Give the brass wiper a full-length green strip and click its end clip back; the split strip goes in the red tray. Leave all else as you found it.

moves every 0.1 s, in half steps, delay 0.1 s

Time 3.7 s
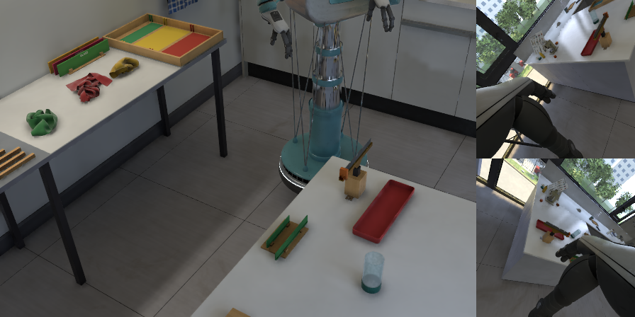C536 R532725723500600500546500411096t515488623i521606624m504606625e486623779 L629726770500600500454500589096t515512623i521394624m504394625e653723837

hold
B501497501
B502489502
B504479504
B506469507
B508459509
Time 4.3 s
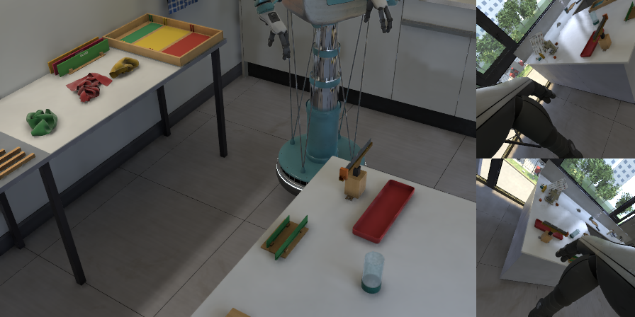C536 R528724719500600500547500412096t515488623i521606624m504606625e483623776 L625726767500600500453500588096t515512623i521394624m504394625e650723834

B510451511
B512446512
B512442513
B513438514
B513437515
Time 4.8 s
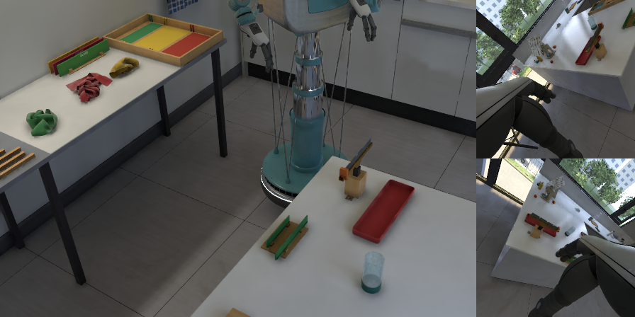C536 R511725696500600500551500414096t515488623i521606624m504606625e465623753 L606726749500600500449500586096t515512623i521394624m504394625e629723819

B513438514
B512440513
B512444512
B511450511
B509457510
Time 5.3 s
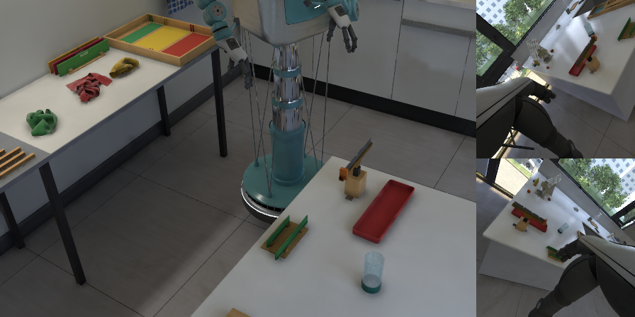C536 R493725670500600500556500417096t515488623i521606624m504606625e443623723 L584726727500600500444500583096t515512623i521394624m504394625e603723798

B507466508
B505475506
B503485504
B501494501
B502496500
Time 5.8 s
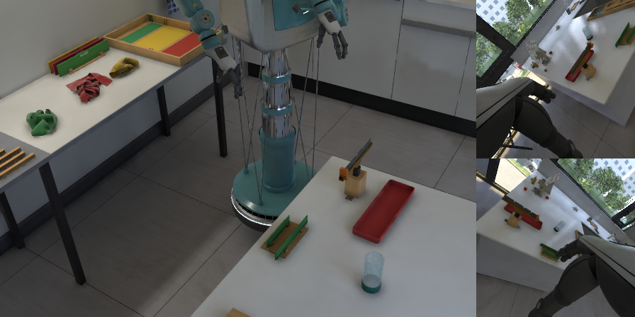C536 R485725657500600500558500418096t515488623i521606624m504606625e433623707 L575726717500600500442500582096t515512623i521394624m504394625e591723786

B504492501
B508484502
B512477502
B515471502
B517466503
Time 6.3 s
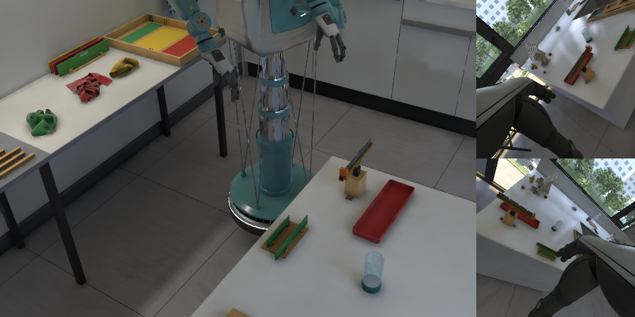C536 R481725648500600500558500419096t515488623i521606624m504606625e428623697 L571726708500600500442500581096t515512623i521394624m504394625e586723777

B520461504
B523456504
B525452504
B527449505
B528446505
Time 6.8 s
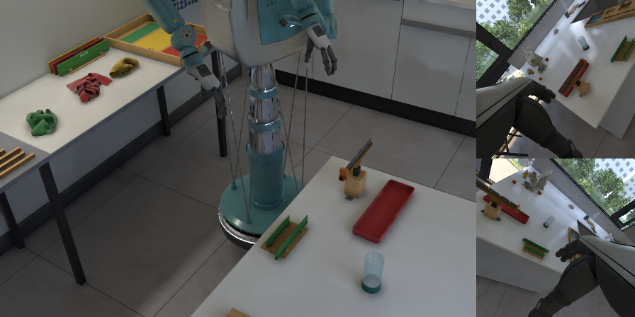C536 R472725625500600500559500419096t515488623i521606624m504606625e420623677 L561726686500600500441500581096t515512623i521394624m504394625e576723758

B530443505
B531440506
B532439506
B532438506
B532438505
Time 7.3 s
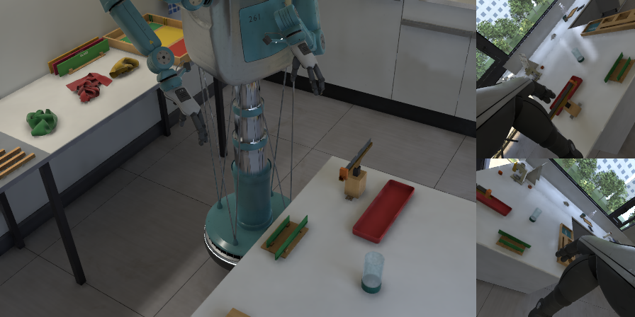C536 R457725586500600500561500421096t515488623i521606624m504606625e402623634 L545726650500600500439500579096t515512623i521394624m504394625e557723720

B532439505
B531440506
B530442506
B529444505
B528447505
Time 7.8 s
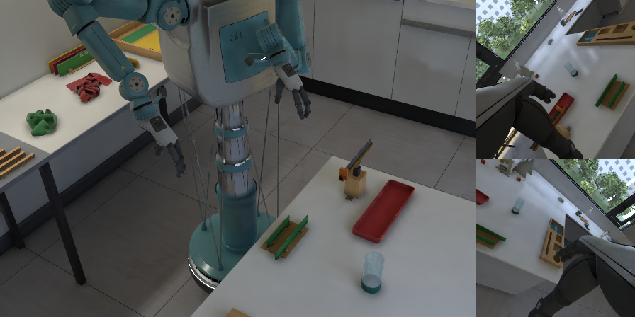C536 R445725554500600500563500422096t515488623i521606624m504606625e391623604 L532726619500600500437500578096t515512623i521394624m504394625e544723693

B526451505
B523455504
B521459503
B519464503
B516469503
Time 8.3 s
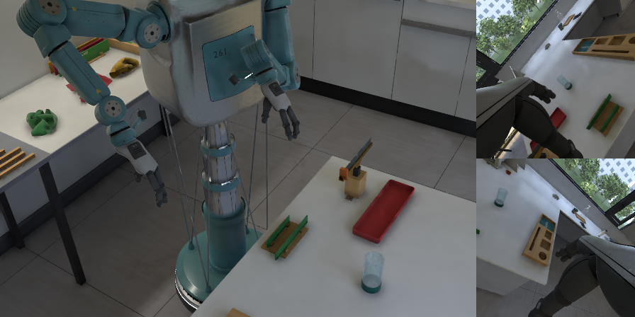C536 R435725525500600500564500423096t515488623i521606624m504606625e379623570 L520726591500600500436500577096t515512623i521394624m504394625e530723662

B513475503
B510481502
B506487501
B503494500
hold
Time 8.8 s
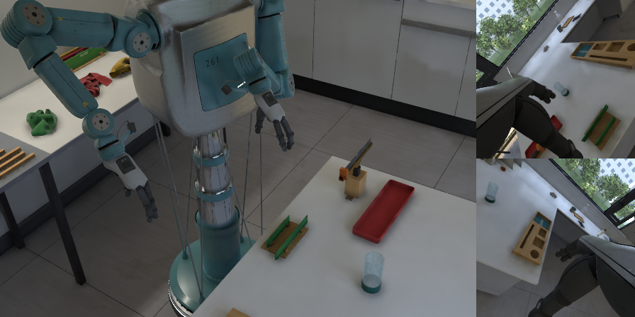C536 R432725515500600500565500424096t515488623i521606624m504606625e376623560 L517726582500600500435500576096t515512623i521394624m504394625e526723653

hold
hold
hold
hold
Lm500501500
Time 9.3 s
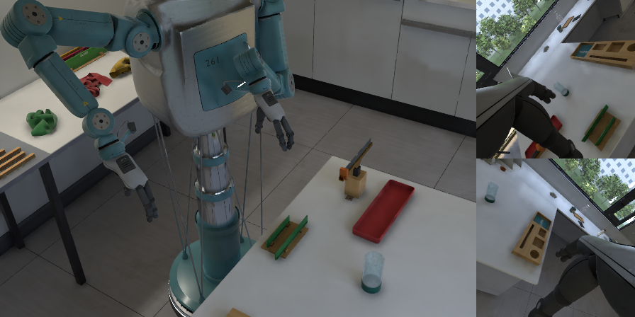C536 R432725515500600500565500424096t515488623i521606624m504606625e376623560 L517726582500600500436500576096t515512623i521394624m504394625e526723653

Li498500500m500515500
Li496500500m500547485
Li495500500m501555465
Lm502541453
Li498500500m502517465
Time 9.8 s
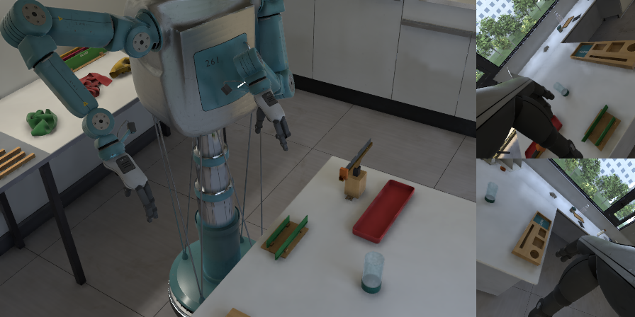C536 R432725515500600500565500424096t515488623i521606624m504606625e376623560 L517726582500600500436500576074t515512623i516395624m505452592e526723653

hold
Lm500501494
hold
Rm500499500
Ri498500500m500485500
Ri496500500m500453485
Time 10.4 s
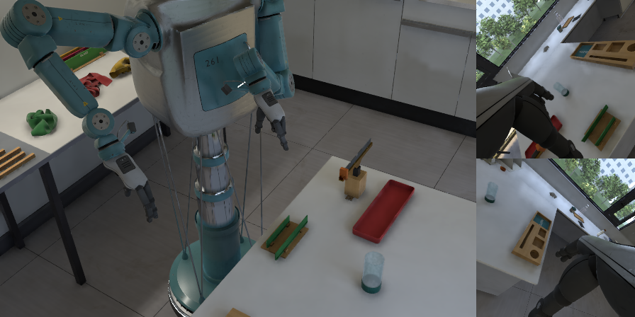C536 R432725515500600500565500424096t515488623i521606624m504605625e376623560 L517726582500600500436500576072t515512623i516395624m506456574e526723653

Ri495500500m501445465
Rm502459453
Ri498500500m502483465
Rm501495483
Rm501499494
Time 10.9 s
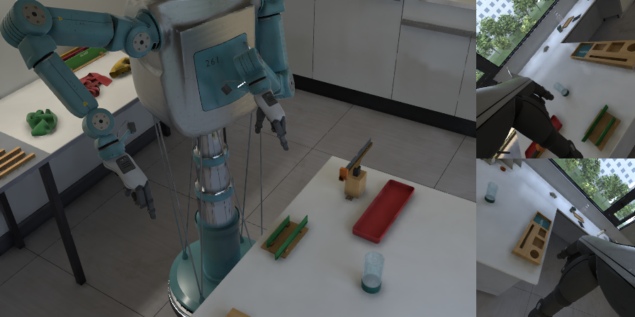C536 R432725515500600500565500424072t515488623i516604624m506545580e376623560 L517726582500600500436500576072t515512623i516395624m506456574e526723653

hold
Rm500500499
Re490510504
Re480516509
Re480520509
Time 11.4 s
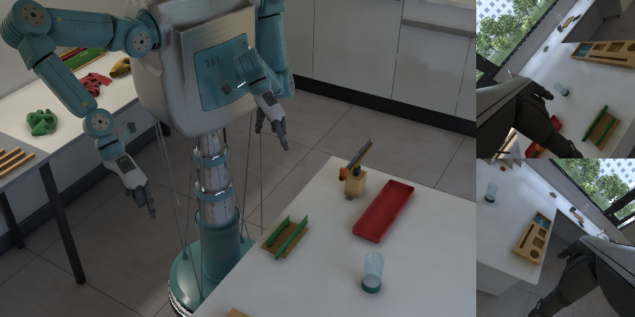C536 R432725515500600500564500424072t515488623i516605624m506544574e374625561 L517726582500600500436500576072t515512623i516395624m506456574e526723653

Re480520509
Re480522509
Re480526509
Re478526511
Re480528511
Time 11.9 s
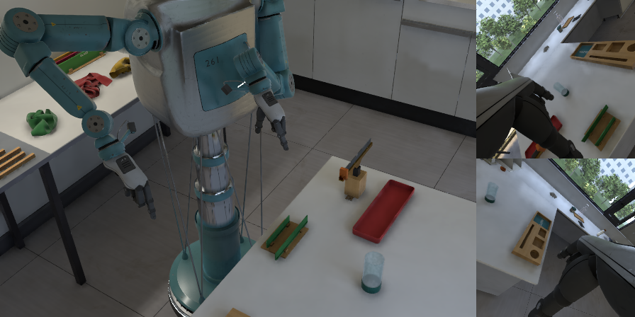C536 R432725515500600500565500424072t515488623i516605624m506544574e368631564 L517726582500600500436500576072t515512623i516395624m506456574e526723653

Re480528511
Re480530511
Re482528511
Rt500501500i500499500e486528509 Lt500499500i500501500
R508502506t500506502i500494502 L504500502t500494502i500506502
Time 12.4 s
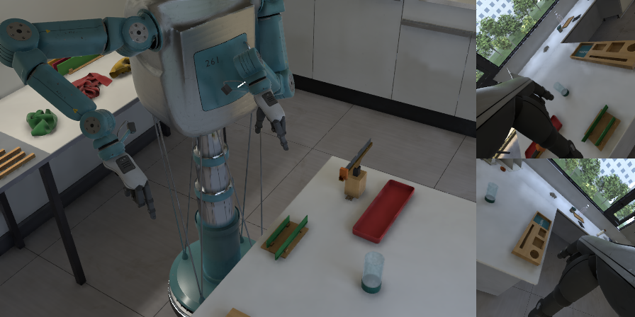C536 R432725515500600500565500424072t515488623i516605624m506544574e364637566 L517726582500600500436500576072t515512623i516395624m506456574e526723653

R521502511t500512501i500489501 L508502506t500488501i500511501e514500503
R539504524502498498500t500515501i500485501 L514504509498498500500t500485501i500515501e524500509
R558506533502496498500i500488500 L521504513498496502500i500512500e531500513
R572510545504496498500t500509500i500496500 L529506519498494502500t500490500i500510500e537500520
R585512552504496496500i500494500 L537508522496494502500t500488500i500512500e537504528
